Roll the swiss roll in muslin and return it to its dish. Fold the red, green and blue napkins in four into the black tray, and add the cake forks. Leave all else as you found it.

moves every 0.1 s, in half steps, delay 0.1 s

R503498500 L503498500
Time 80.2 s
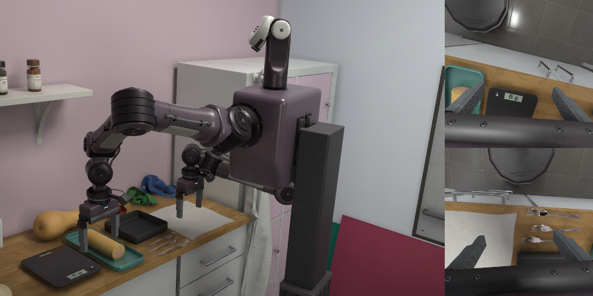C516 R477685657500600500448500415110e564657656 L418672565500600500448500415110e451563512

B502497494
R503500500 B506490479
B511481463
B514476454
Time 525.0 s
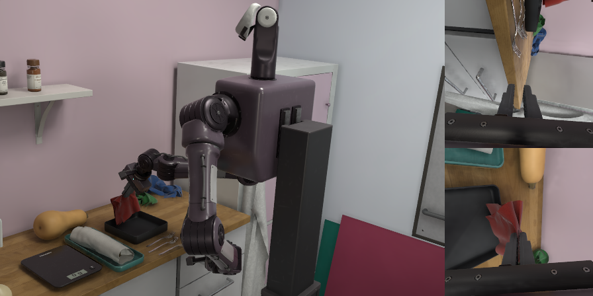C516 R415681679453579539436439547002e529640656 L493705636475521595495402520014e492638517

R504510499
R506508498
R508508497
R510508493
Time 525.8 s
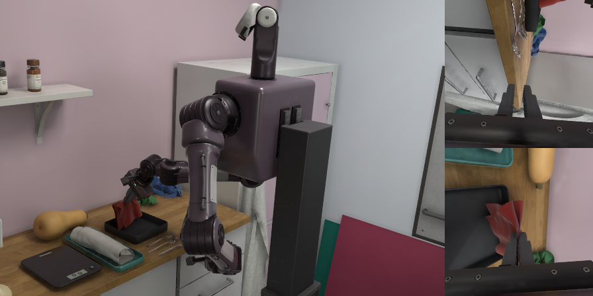C516 R417685676453579539436439547002e531642655 L493705636475521595495402520014e492638517

R518508490
R515510490
R515510490
R515512490
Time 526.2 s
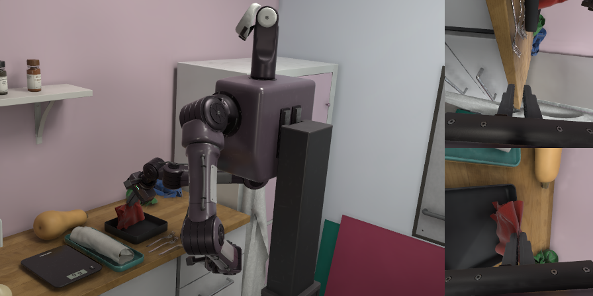C516 R420687674453579539436439547002e533643654 L493705636475521595495402520014e492638517

R515512490
R516512491
R518512490
R518514490
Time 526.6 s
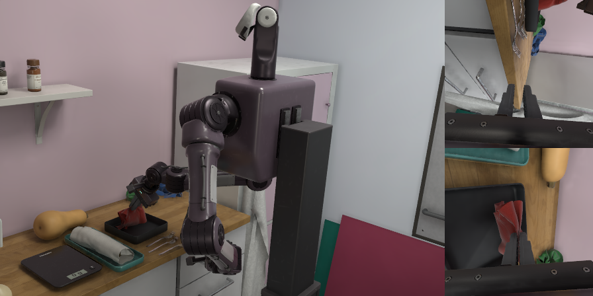C516 R423691672453579539436439547002e537644653 L493705636475521595495402520014e492638517

R515514490
R515512490
R515512490
R513512491e508502504
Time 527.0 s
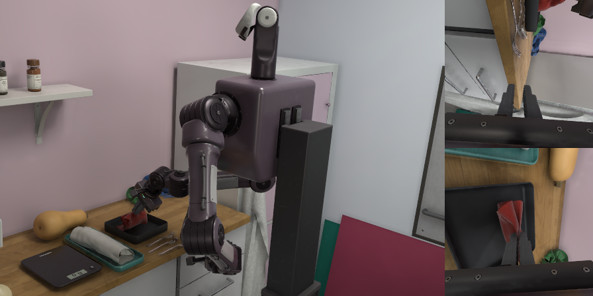C516 R426694670453579539436439547002e539645653 L493705636475521595495402520014e492638517

R511512492
R513512494
R514512492
R513510491
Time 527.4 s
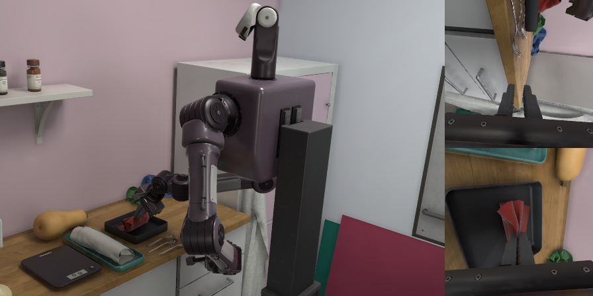C516 R428697668453579539436439547002e541646653 L493705636475521595495402520014e492638517

R513510491
R511510492
R510512493
R510512493
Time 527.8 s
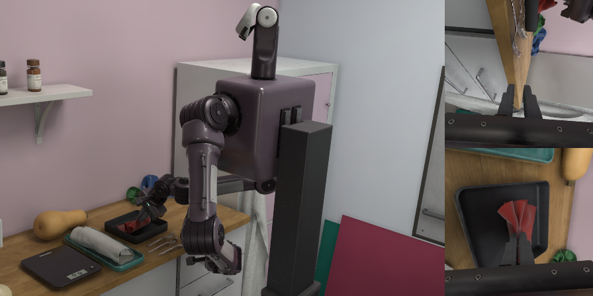C516 R431699666453579539436439547002e543646652 L493705636475521595495402520014e492638517

R510510493
R510510493
R510512493
R511512495
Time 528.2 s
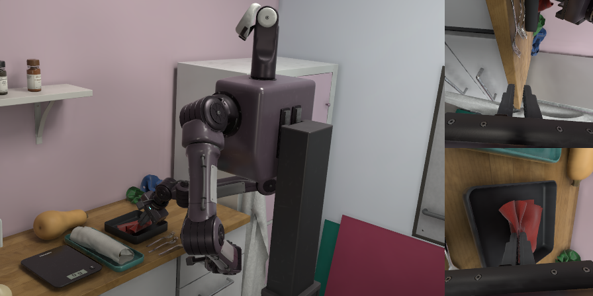C516 R432702665453579539436439547002e544647651 L493705636475521595495402520014e492638517

R509510496
R507508495
R505506497
hold
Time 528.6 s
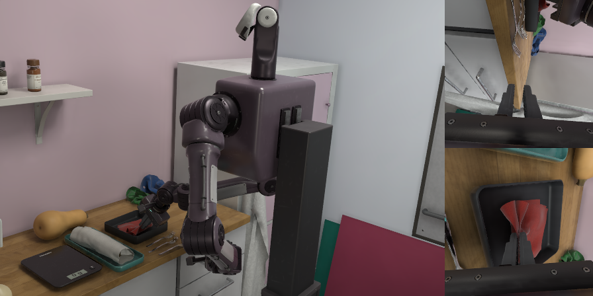C516 R434705664453579539436439547002e545647650 L493705636475521595495402520014e492638517

hold
hold
R504498499502500499500
R504498499500498497500
R506500501498494494500
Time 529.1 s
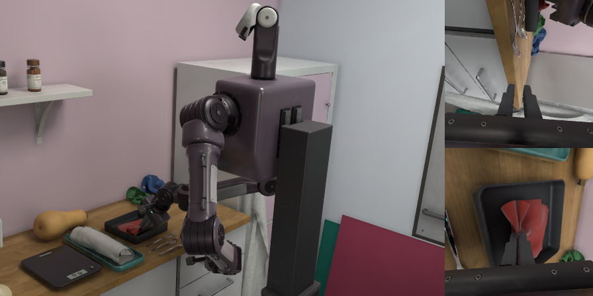C516 R434705664454579540436439547002e545647650 L493705636475521595495402520014e492638517

R506500501498492490500
R508500501498490487500
R507500503498490487500
R507502503498490487500
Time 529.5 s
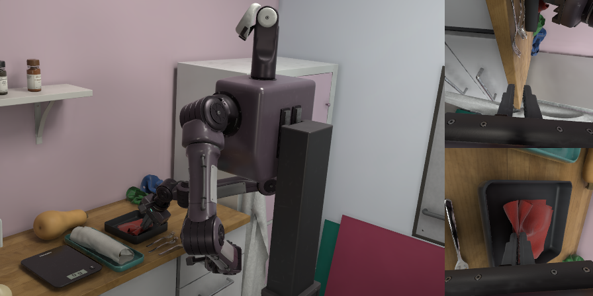C516 R435705664458584536428446543002e545647651 L493705636475521595495402520014e492638517

R508500501496488488500
R508500501498490490500
R508500501498492490500
R506500501499494491500
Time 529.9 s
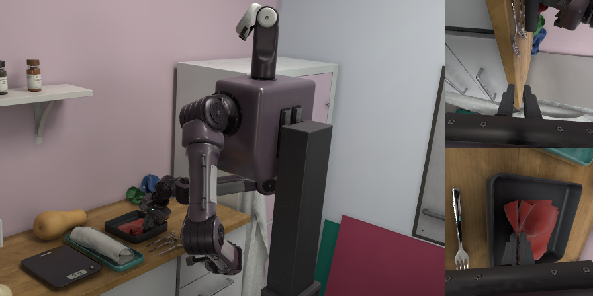C516 R436706664463588531420453538002e544647652 L493705636475521595495402520014e492638517

R503498500499496496510
R502498499499498498505
R502498499500498500509
R501498502
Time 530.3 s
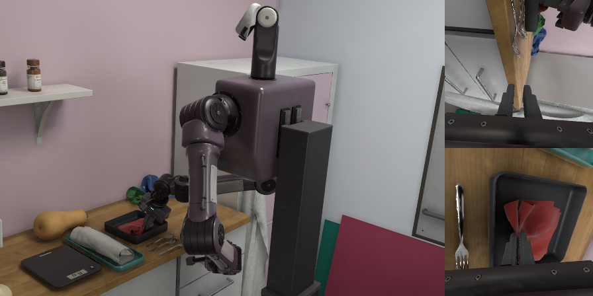C516 R436706664466589529418457536008e543647652 L493705636475521595495402520014e492638517

R501498502500500500505
R501496502
hold
R501496502
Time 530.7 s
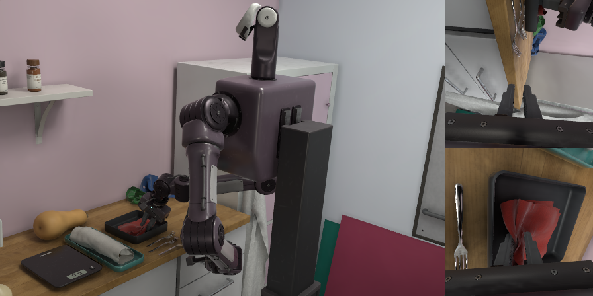C516 R436705665466589529417457536017e543647652 L493705636475521595495402520014e492638517

R503496500
R502492499
R503488498
R504482499500502500500
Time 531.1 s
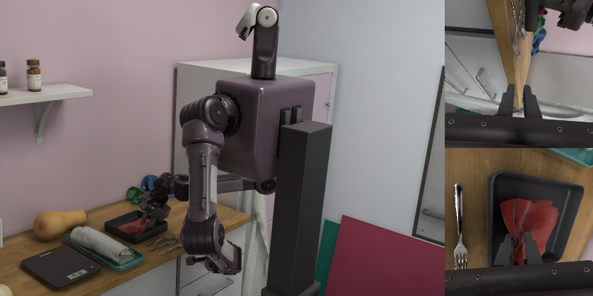C516 R436704665466589529417457536017e543646652 L493705636475521595495402520014e492638517

R507478500
R507472500500502503500
R509468499e507500517
R509468499500502500500
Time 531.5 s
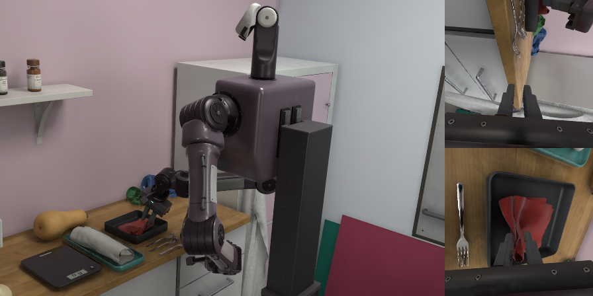C516 R437699665465589529418456537017e544646653 L493705636475521595495402520014e492638517

R508466501498504501500
R507466500
R509470499500502500500
R507472500500502500500
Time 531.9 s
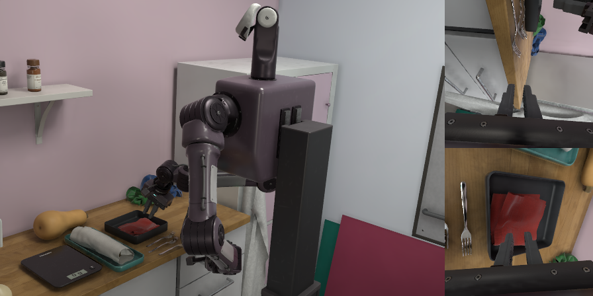C516 R438692665465589529419456539017e545646657 L493705636475521595495402520014e492638517

R507476500
R506484498498502501500
R504488499
hold
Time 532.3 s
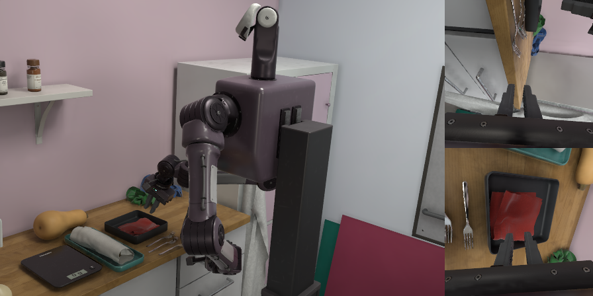C516 R439688665465589529420456541017e545646659 L493705636475521595495402520014e492638517

hold
hold
R501496502502498499500 L498494497502500499500
R502494506502496499500 L495490493500500497500
R501492512503494498500 L492486489501500494500
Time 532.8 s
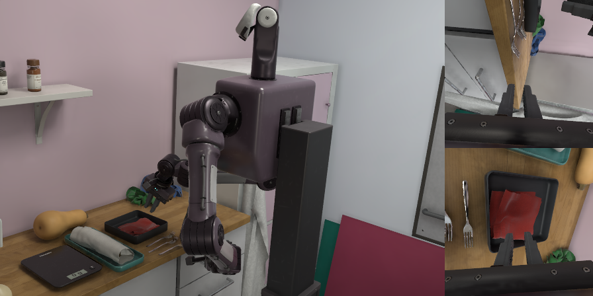C516 R440687665466589529419456540017e545646660 L493704636475521595494402520014e492638517

R501490516505490497503 L486480483501500492500
R502488523505488497500 L481474479500500490500
R502486528507486495504 L478470476502500489500
R502484530507482495500 L476466473502500489500
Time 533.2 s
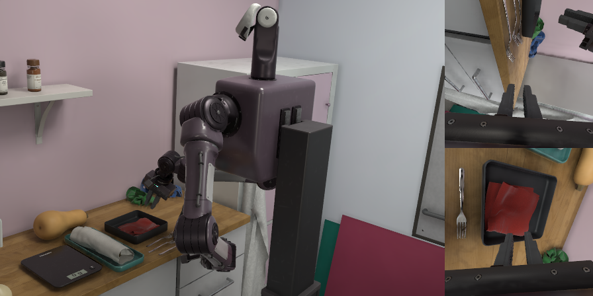C516 R439685669466589530416457532017e546645661 L489699632477522595487403519014e489635512

R501482533508480494500 L474462474502500486500
R501480533508480494500 L474460474501500484500
R501478536508480494500 L472460473501500484500
R502480538510480493500 L473462475503500483500
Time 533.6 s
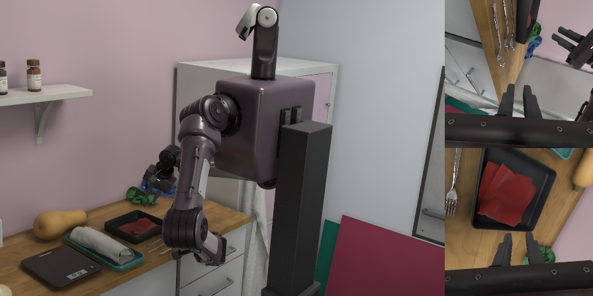C516 R439681677465589530410459516021e547645662 L483691626479523595477405518014e482628504

R500482539510478493503 L475462478503500483500
R499480540508478494500 L480464482501502484500
R499482537508480494505 L482466485501502484503
R500484534508480494500 L483468490501500484500
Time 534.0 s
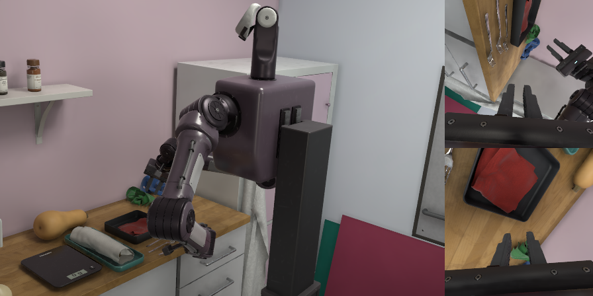C516 R438677685465589530407464498026e546645663 L477683621483524596465408517014e474619498

R499484533508482494500 L484470494500500483506
R497486531508482494500 L480468497501500480500
R496486532508482494500 L477468499499500478500
R495488535508482494500 L472468502498500477500
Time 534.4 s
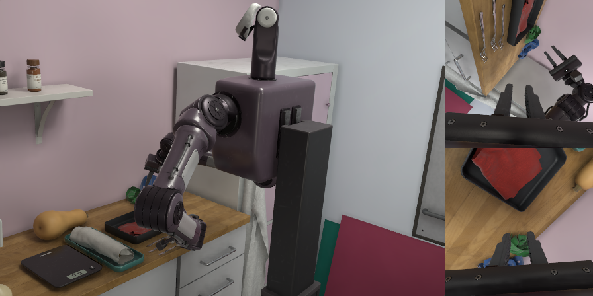C516 R437674693465588531407469482026e545645663 L472676620487526596451414517020e468613495

R494486536508480494500 L472468505497500475505
R492486537507480493500 L471466508498500472500
R493486539507480493500 L471466508497502471503
R492484540508478494500 L470466509497502471500
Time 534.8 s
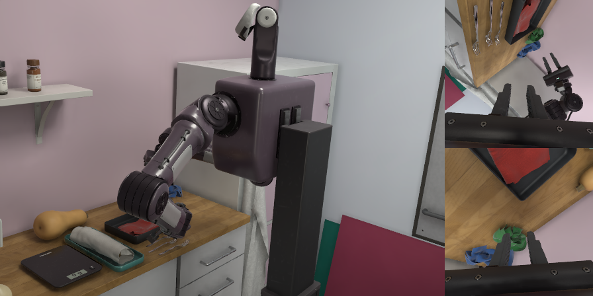C516 R435671701465588530409475466026e541643664 L465669621493530595435426519028e459605494

R490486541510478493500 L468464513497500471503
R490486541510478493500 L466464514495500469500
R490486541508478494500 L468466513495502469500
R490486541508478494500 L468468513495502469500
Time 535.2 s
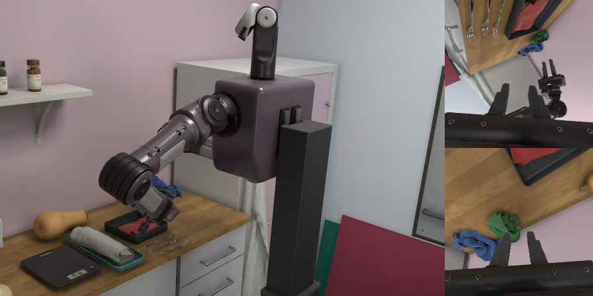C516 R432669710464588531415483450026e537641666 L457662624502534594420444522031e450596496

R490486541509480491500 L466468514495500469505
R492486540509480491500 L469468515497500471500
R490486539508480494503 L469470515497502471503
R491488536508482494500 L470470513496502473500
